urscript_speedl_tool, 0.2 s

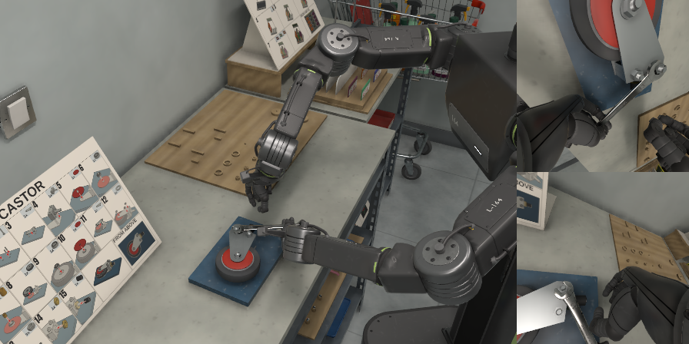R -1 850 963, 7 96 -26, -44 27 86, 10, tips 14 23 91, 14 56 91, 6 36 62, -8 34 56, -18 33 50. L 68 872 950, -3 0 100, 0 -100 0, 0, tips 13 -45 100, 20 -47 104, 3 -41 104, -8 -36 47, -18 -35 43. Base. Camera 938, 0 61 79, 100 0 0

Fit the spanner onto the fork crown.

speedl(in_tool([0.001, -0.003, 0.000, 0.00, 0.00, 0.00]), a=5) # right
rq_move(220) # right
set_thumb([0.000, 0.000, 0.000]) # right
set_index([0.000, 0.000, 0.000]) # right
set_middle([0.000, 0.000, 0.000]) # right
set_ring([0.000, 0.000, 0.000]) # right
set_little([0.000, 0.000, 0.000]) # right
speedl(in_tool([0.006, 0.004, 0.046, -0.01, 0.42, 0.00]), a=5) # left
rq_move(255) # left
set_thumb([0.000, 0.000, 0.000]) # left
set_index([0.000, 0.000, 0.000]) # left
set_middle([0.000, 0.000, 0.000]) # left
set_ring([0.000, 0.000, 0.000]) # left
set_little([0.000, 0.000, 0.000]) # left
set_base([0.000, 0.000, 0.00])
